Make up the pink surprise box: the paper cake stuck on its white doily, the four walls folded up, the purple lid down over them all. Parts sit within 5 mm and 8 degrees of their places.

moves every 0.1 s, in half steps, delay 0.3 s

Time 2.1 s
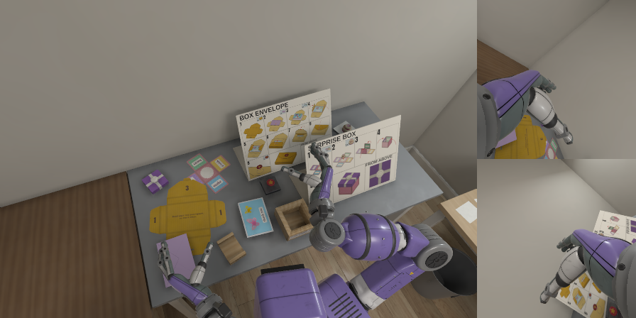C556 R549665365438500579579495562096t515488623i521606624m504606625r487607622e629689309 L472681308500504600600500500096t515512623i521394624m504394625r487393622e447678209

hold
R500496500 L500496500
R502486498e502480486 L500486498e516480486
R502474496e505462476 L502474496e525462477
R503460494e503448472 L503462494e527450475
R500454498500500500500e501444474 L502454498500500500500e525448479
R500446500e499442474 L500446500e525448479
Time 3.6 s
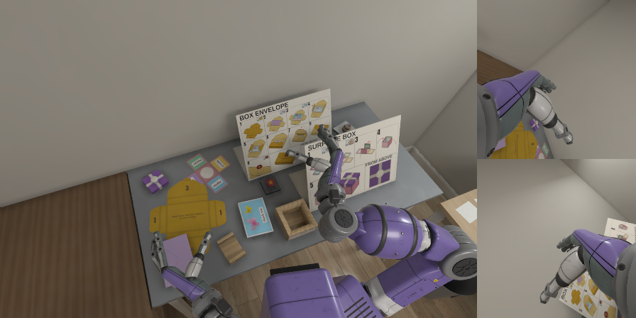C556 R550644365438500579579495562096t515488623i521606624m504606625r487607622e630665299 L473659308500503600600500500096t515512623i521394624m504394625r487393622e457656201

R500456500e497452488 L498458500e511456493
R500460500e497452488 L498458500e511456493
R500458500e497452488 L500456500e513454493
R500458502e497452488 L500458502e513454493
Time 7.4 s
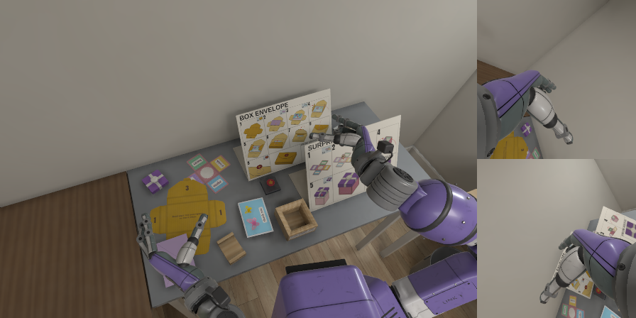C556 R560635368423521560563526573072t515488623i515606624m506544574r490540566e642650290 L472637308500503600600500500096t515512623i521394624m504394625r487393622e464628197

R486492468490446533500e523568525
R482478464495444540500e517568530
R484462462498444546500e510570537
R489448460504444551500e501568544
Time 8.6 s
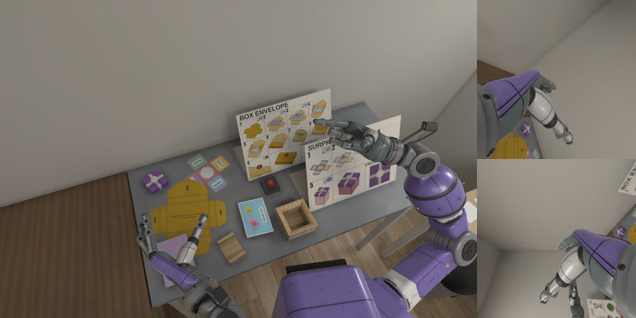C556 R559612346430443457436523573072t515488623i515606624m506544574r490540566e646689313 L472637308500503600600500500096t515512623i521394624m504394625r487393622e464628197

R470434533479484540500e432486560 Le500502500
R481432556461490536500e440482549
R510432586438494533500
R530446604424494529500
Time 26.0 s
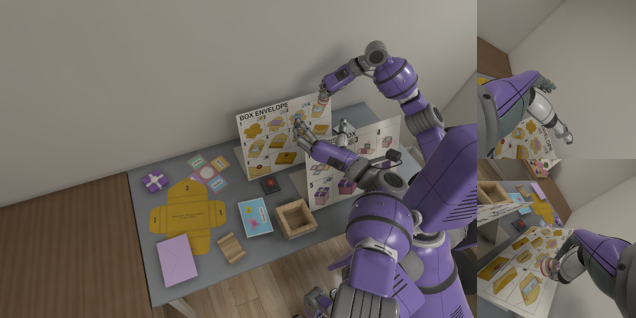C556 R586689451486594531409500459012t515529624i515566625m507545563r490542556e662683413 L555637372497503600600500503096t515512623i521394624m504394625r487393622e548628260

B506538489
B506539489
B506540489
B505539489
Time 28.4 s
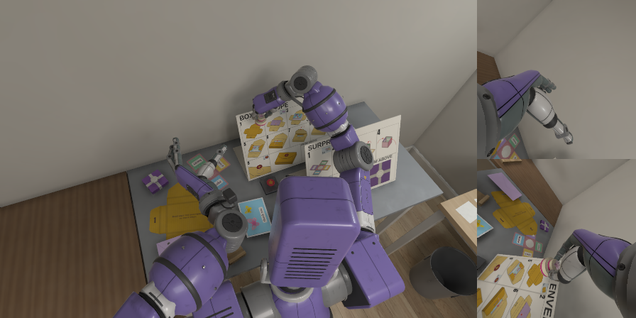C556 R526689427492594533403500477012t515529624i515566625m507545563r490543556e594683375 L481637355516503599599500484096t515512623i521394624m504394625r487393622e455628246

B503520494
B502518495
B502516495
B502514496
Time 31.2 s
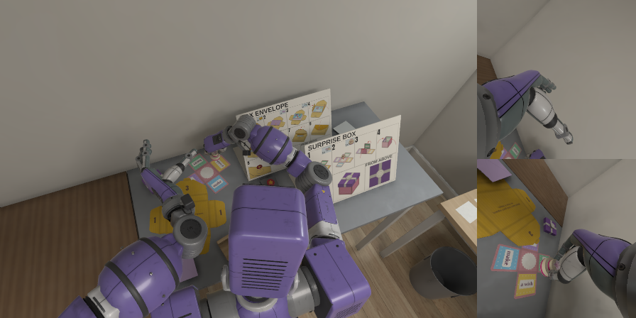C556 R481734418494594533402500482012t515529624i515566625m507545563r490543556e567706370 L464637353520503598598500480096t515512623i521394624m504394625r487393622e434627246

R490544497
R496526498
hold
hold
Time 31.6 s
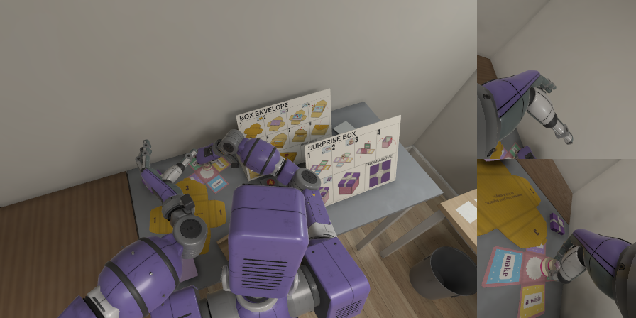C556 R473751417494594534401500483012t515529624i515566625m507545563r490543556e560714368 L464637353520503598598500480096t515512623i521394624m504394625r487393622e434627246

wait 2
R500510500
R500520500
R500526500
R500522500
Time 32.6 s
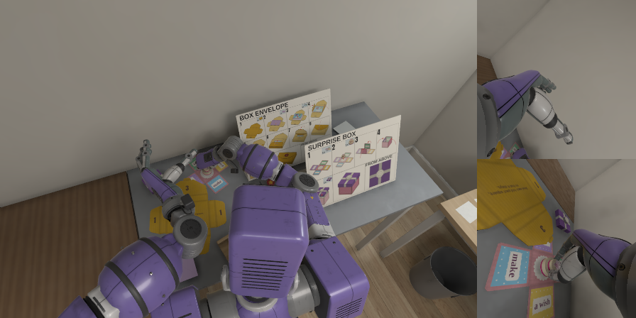C556 R473758417494594534401500483012t515529624i515566625m507545563r490543556e560718367 L464637353520503598598500480096t515512623i521394624m504394625r487393622e434627246

hold
hold
hold
R502504500
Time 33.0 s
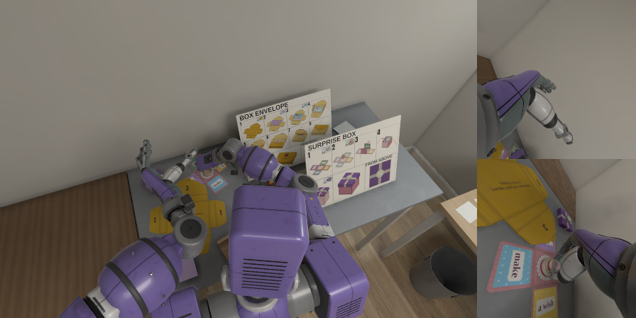C556 R472761417494594534402500483012t515529624i515566625m507545563r490543556e560719367 L464637353520503598598500480096t515512623i521394624m504394625r487393622e434627246

R502500502
R504500504498504500500
R506500505500510500500
R509500507500516500500e512492503
R511500509500518500500
R513500511500522500500
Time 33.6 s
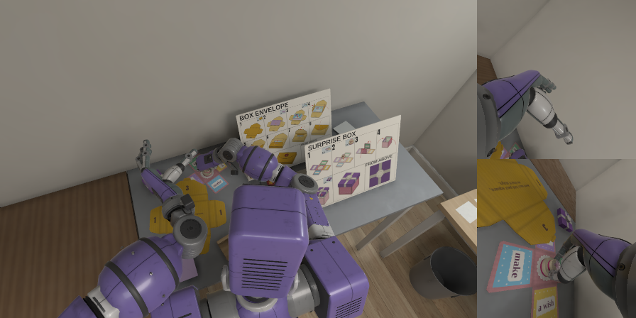C556 R473761417494594534401500484012t515529624i515566625m507545563r490543556e560719367 L464637353520503598598500480096t515512623i521394624m504394625r487393622e434627246

R513500509500524500500
R513500509500524500500
R513500511500526500500
R511500509500526500500
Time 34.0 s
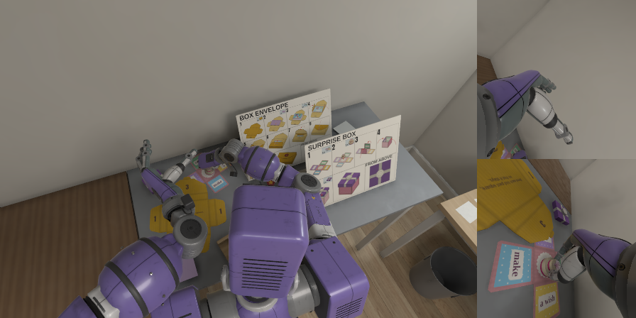C556 R475761419499594534400500497012t515529624i515566625m507545563r490543556e563718368 L464637353520503598598500480096t515512623i521394624m504394625r487393622e434627246

R509500509500526500500
R507500507500524500500
R506500505500524500500
R504500504500520500500
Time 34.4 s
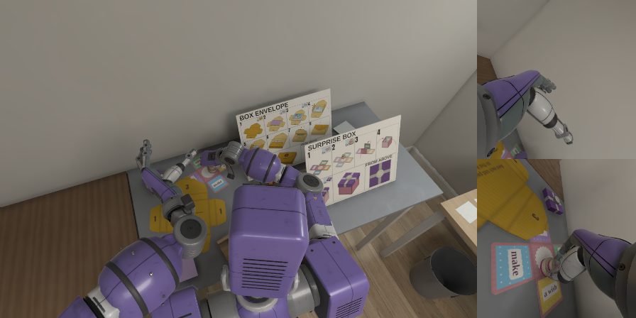C556 R478761421506594534402500518012t515529624i515566625m507545563r490543556e564718367 L464637353520503598598500480096t515512623i521394624m504394625r487393622e434627246

R502500504500516500500
R500500502500512498500
R500500502500508498500
R500500500500504500500
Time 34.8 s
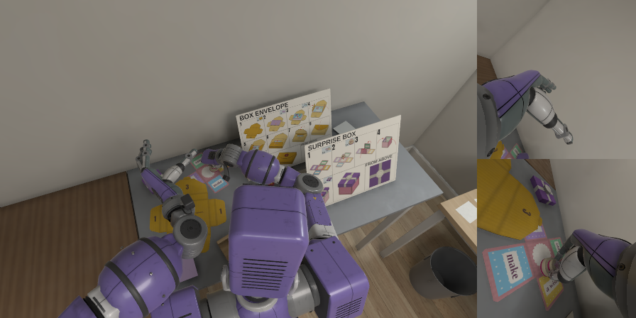C556 R480761422511594532406500533012t515529624i515566625m507545563r490543556e564718367 L464637353520503598598500480096t515512623i521394624m504394625r487393622e434627246

hold
hold
hold
hold
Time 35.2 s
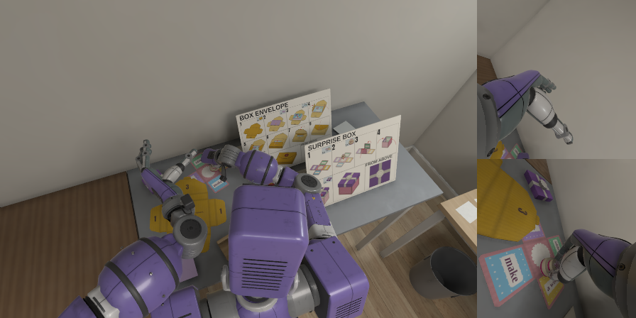C556 R480761422513594531408500539012t515529624i515566625m507545563r490543556e563718367 L464637353520503598598500480096t515512623i521394624m504394625r487393622e434627246

Lm500501500
Li498500500m500515500r500508501
Li496500500m500547485r500538496
Li495500500m501554465r502562471
Lm502540454r502552451
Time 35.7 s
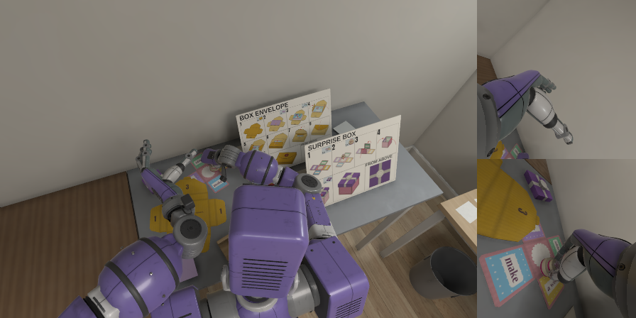C556 R480761422513594531408500539012t515529624i515566625m507545563r490543556e563718367 L464637353520503598598500480096t515512623i521394624m504395625r487393622e434627246

Li498500500m502516466r503524452
hold
Lm501501495
hold
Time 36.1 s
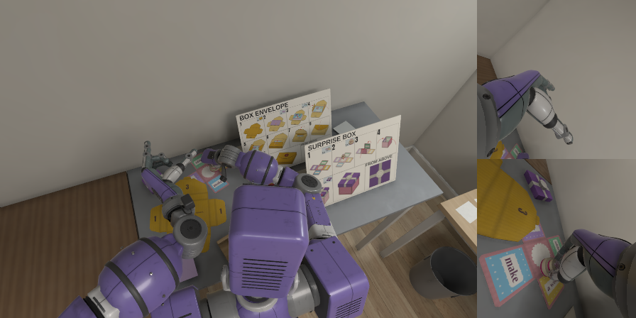C556 R480761422513594531408500539012t515529624i515566625m507545563r490543556e563718367 L464637353520503598598500480072t515512623i516396624m505454584r490459583e434627246

Lr500500499
L496504500498500498500
L492510501496500494500
L486516499493500489500
Rt501514496i502488497 L482524500489500485500e491510491
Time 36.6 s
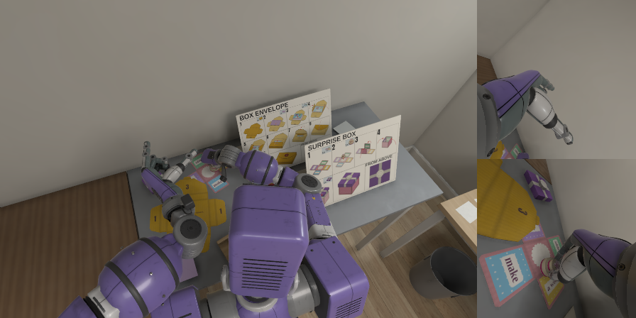C556 R480761422513594531408500539012t515529624i515566625m507545563r490543556e563718367 L464637353520503598598500480072t515512623i515394624m507456575r490459566e434628245

L478532498484500481500e491510487
L476536496484500475500e485514485
L475542494481500469500e481518486
L477550494479502466500e477522486
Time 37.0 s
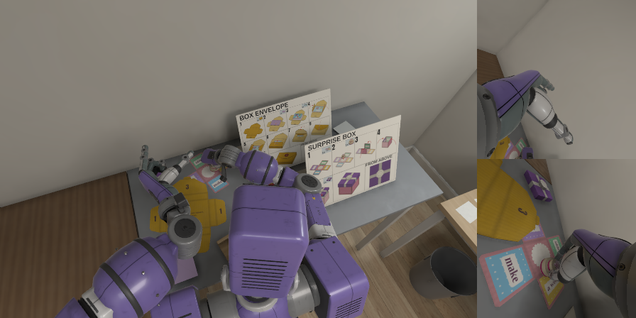C556 R480761422513594531408500539012t515529624i516566625m507545563r490543556e563718367 L461642353521508598598490480072t515512623i515394624m507456575r490459566e431630244

L483552491479506462500e475524484
L489552489478508454500e470528482
L497552486479510448500e468534483
L505548486481510443500e468536483
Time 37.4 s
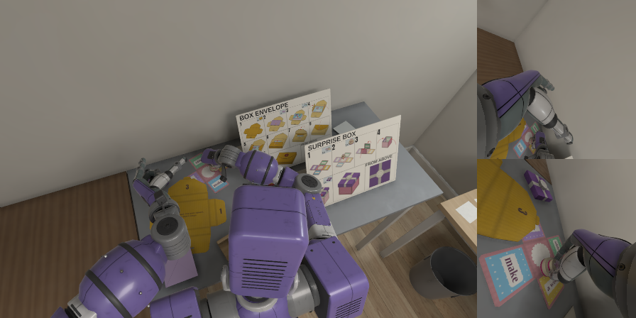C556 R480760422513594531408500539012t515529624i516566625m507545563r490543556e563718367 L457650352524515596593468482072t515512623i515394624m507456575r490459566e428633242

L513540485483512439500e467540485
L521530486486516431500e463546485
L525518488490516427500e463548487
L525502488493516422500e463552489
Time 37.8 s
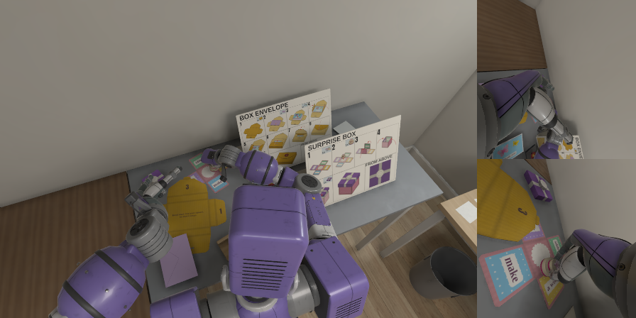C556 R480760422513594531408500539012t515529624i516566625m507545563r490543556e563718367 L457662348539517591569429484072t515512623i515394624m507456575r490459566e419642237

L523488490497514418500e461558491
L516474495501512414500e461562495
L504462500502510409500e464564499
L488454505502506409500e464566503
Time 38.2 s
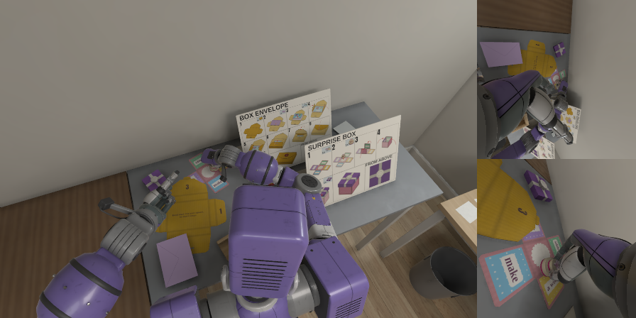C556 R480760422513594531408500539012t515529624i516566625m507545563r490543556e563718367 L462664346552500585526405484072t515512623i515394624m507456575r490459566e413650235

L473454510502500409500e466568507
L455460518500496406500e467572511
L440472525496492406500e469574517
L428488532490490408500e474572520
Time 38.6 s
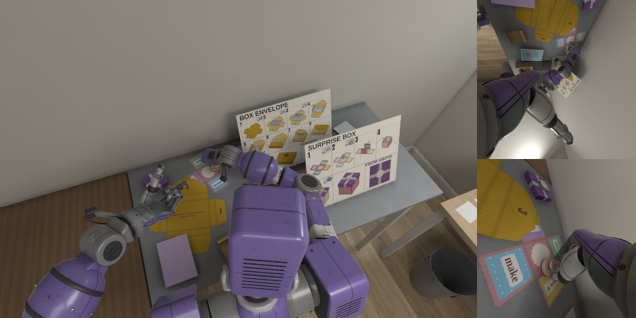C556 R480760422513594531408500539012t515529624i516566625m507545563r490543556e563718367 L463655345546466582461409484072t515512623i515394624m507456575r490459566e406663234

L425510538482488411500e478570524
L428534546475488414500e478572528
L436558550469488420500
L450580552462490425500
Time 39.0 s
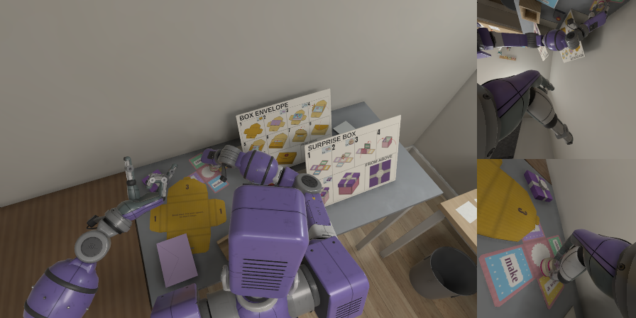C556 R480760422513594531408500539012t515529624i516566625m507545563r490543556e563718367 L449648351510448585413454482072t515512623i515394624m507456575r490459566e399678237

L472598551456496431500e489560537
L494614549450500436500e492562543
L519618539447506444500e496556543
L539626533441512447500e500556550
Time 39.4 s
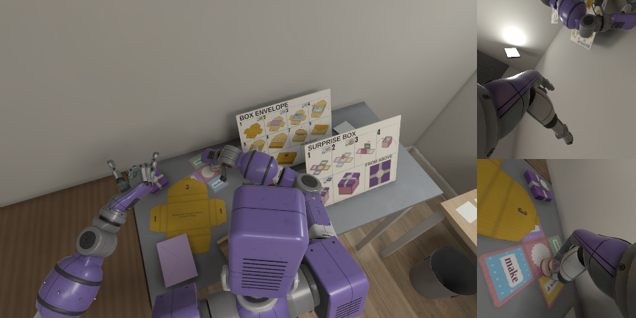C556 R480760422513594531408500539012t515529624i516566625m507545563r490543556e563718367 L433664363475480595403513478072t515512623i515394624m507456575r490459566e395695246

L545636530434512457500e503556558
Rt502513496i501487496 L533630529438506475500e505552560
L520616526443504491500e509546563
L516604519446504501500e511540563
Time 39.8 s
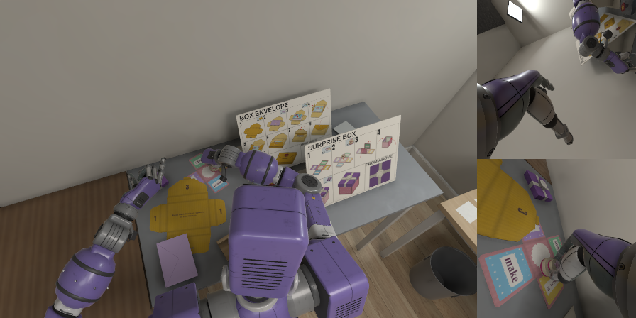C556 R480760422513594531408500539012t515529624i516566625m507545563r490543556e563718367 L437688370480522595412538472072t515512623i515394624m507456575r490459566e395705254

L521592510450508504500e513534559
L526582502456510506500e515528555
L532572495458514506500e517526555
L531562489460514507500e516520551
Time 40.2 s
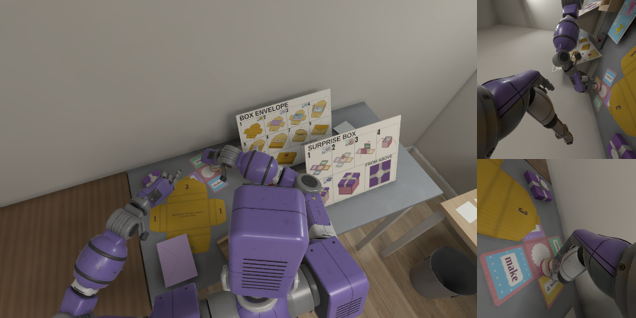C556 R480761422513594531408500539012t515529624i515566625m507545563r490543556e563718367 L443718375487565575414530459072t515512623i515394624m507456575r490459566e397717270

L529552487466514507500e516516545
L527544486470516507500e516512541
L525536484472516506500e515510537
L521528486478512506500e513508531
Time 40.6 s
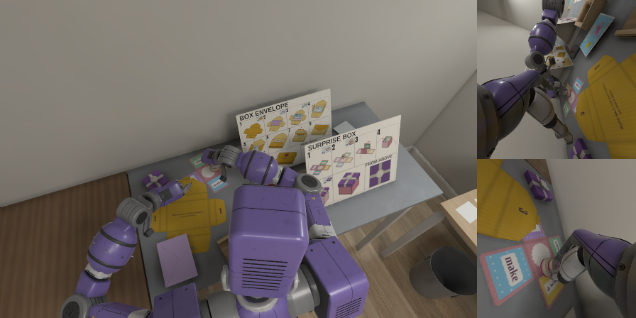C556 R480761422513594531408500539012t515529624i515566625m507545563r490543556e563718367 L449732374490582556409516461072t515512623i515394624m507456575r490459566e400721278

L517522489482510504500e510506523
L513516489486508503500e508504519
L509508493490506503500e505500514
L506506496494504503500e505502508
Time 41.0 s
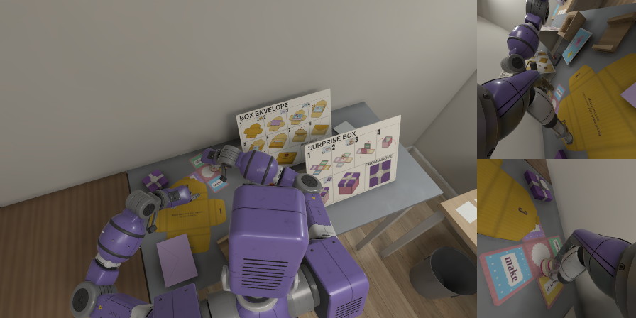C556 R480761422513594531408500539012t515529624i515566625m507545563r490543556e563718367 L455741370491591540405504469072t515512623i515394624m507456575r490459566e403723285

hold
hold
hold
hold
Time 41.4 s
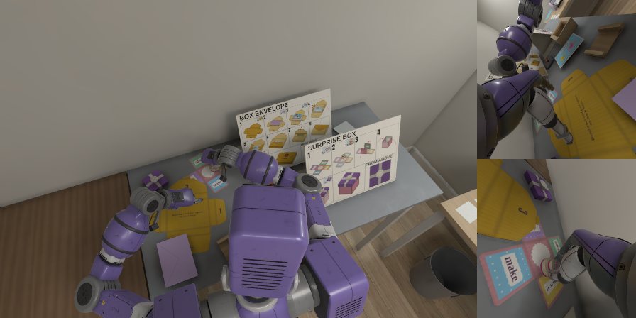C556 R480760422513594531408500539012t515529624i515566625m507545563r490543556e563718367 L457743368491594533404500473072t515512623i515394624m507456575r490459566e405724289

L500524500
L502548500
L502562500
L500564500
L500560500
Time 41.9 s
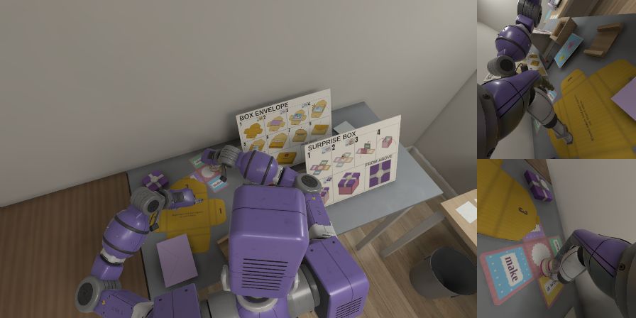C556 R480761422513594531408500539012t515529624i515566625m507545563r490543556e563718367 L457745368491594533404500473072t515512623i515394624m507456575r490459566e405724288

L502552500
L502540500
L500532500
R502502500 L500520500
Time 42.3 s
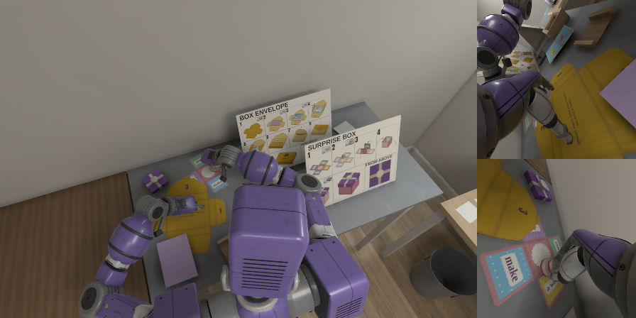C556 R480761422513594531408500539012t515529624i515566625m507545563r490543556e563718367 L457759368491594533404500473072t515512623i515394624m507456575r490459566e406730285

R500504500 L500514500
R500504500
hold
hold
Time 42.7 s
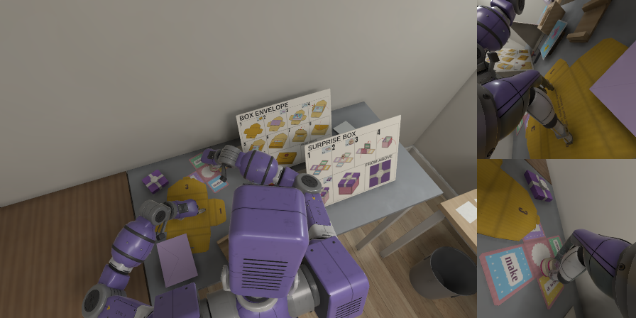C556 R480761422513594531408500539012t515529624i515566625m507545563r490543556e563718367 L457766368491594533404500473072t515513623i515394624m507456575r490459566e407732283

L496506498500498498500
L494506495500494498500
L489506491498492500500t502499500
L487506487498490500500
L485504485500488500500t505500501i501502501
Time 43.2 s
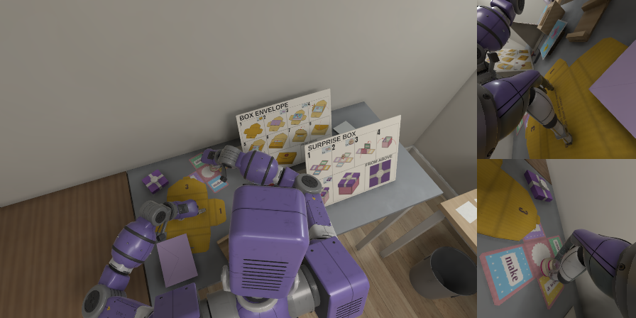C556 R480761422513594532408500539012t515529624i515566625m507545563r490543556e563718367 L457766368491594534404501472072t513512623i515394623m507456575r490459566e407732282

L485504485500488500500
L487506485498488500500t505500500
Rt500513497 L487506489498490500500t505500500i501502501
L491504493
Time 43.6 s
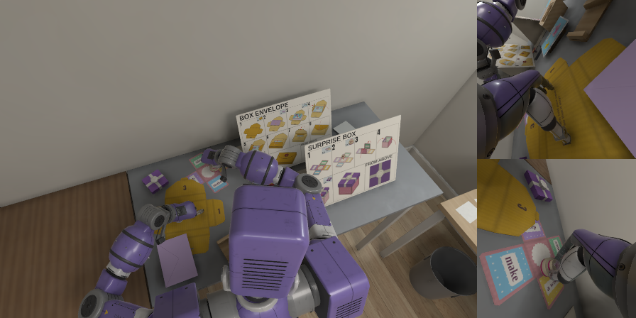C556 R480761422513594532408500539012t515529624i515566625m507545563r490543556e563718367 L455766365488594533406500465072t513512623i515393623m507456575r490459566e405731278

Lt505501500
L498506498
Lt504501500i501502501
hold
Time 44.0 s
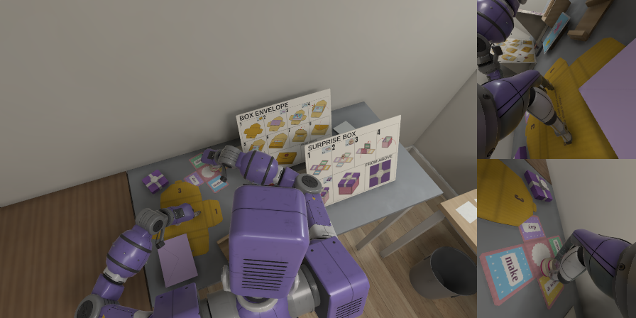C556 R480761422513594532408500539012t515529624i515566625m507545563r490543556e563718367 L453766363486594532408500461072t515512623i515394624m507456575r490459566e404731276

hold
L498506496500494498500t505501500
L495506492500490498500
L493506489498486500500i500502501
R500504502 L493506487498482500500
L493506485498482500500t504499500
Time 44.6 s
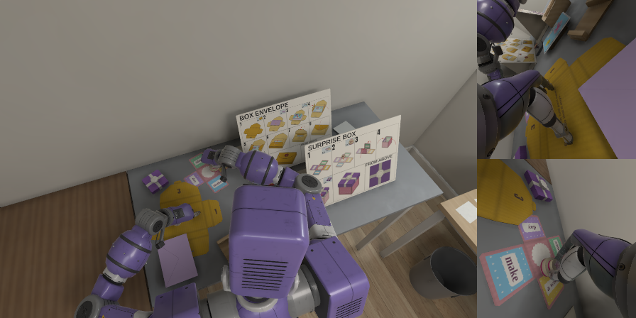C556 R480761422513594532408500539012t515529624i515566625m507545563r490543556e563718367 L453766363486594532409501458073t515513623i516394624m507456575r490459566e404731275

L495506486500484498500
L495506490500488500500t505499500
L495506492498490500500t503499500
Lt502499500
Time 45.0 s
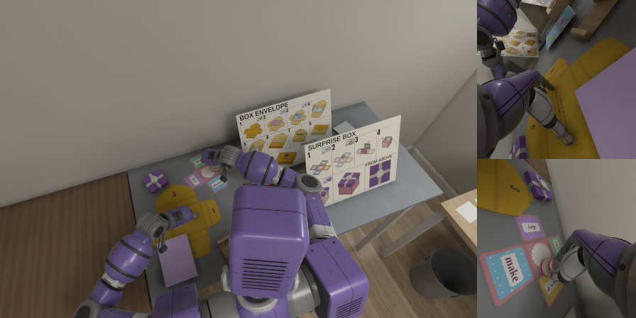C556 R480761422513594532408500539012t515529624i515566625m507545563r490543556e563718367 L451766360482594530414500449073t516513623i515394624m507456575r490459566e403730271

Lt501499501
R500500500 L498500498500498500500t499498500
R500494500 L498492498t503499500
R500484500500490500500 L498478500
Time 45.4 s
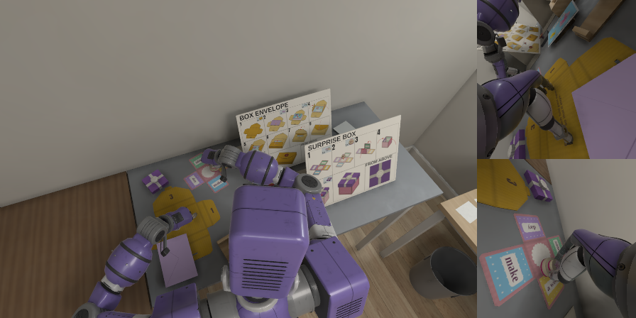C556 R480761422513594531408500539012t515529624i515566625m507545563r490543556e563718367 L451766359481594529417500444072t515513622i515394624m507456575r490459566e403730270

R500476500502478500500 L500462500t502492501i500503501
R500474498500472500500 L500442500500498500500t498487502i499506501
R496480494500472500500 L496426500500494500500t498483501i500511501
R491484493500472500500 L482414500500492500500t499486500i500513500
